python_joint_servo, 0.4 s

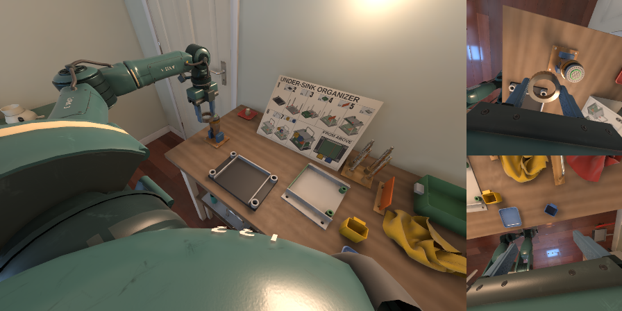R joints 1 108 13 124 112 -91 37, 320 -359 296, 0 0 -100, 0 -100 0, 110. L joints 88 72 -86 84 -91 92 100, 461 475 193, 0 -1 -100, 100 -4 0, 58. Torso joints 467. Base. Head 38 47. Camera 92 49 545, 54 42 -73, 62 -79 0
right.servo_j([0.014, 1.878, 0.233, 2.172, 1.962, -1.592, 0.641])
right.gripper.move(0.110)
left.servo_j([1.535, 1.260, -1.495, 1.465, -1.580, 1.611, 1.738])
left.gripper.move(0.058)
torso.move(0.467)
base.move(0.000, 0.000, 0.000)
head.move(0.662, 0.818)

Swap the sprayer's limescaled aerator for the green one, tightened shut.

right.servo_j([0.017, 1.877, 0.232, 2.173, 1.963, -1.594, 0.641])
left.servo_j([1.530, 1.051, -1.479, 1.083, -1.614, 1.609, 2.193])
left.gripper.move(0.048)
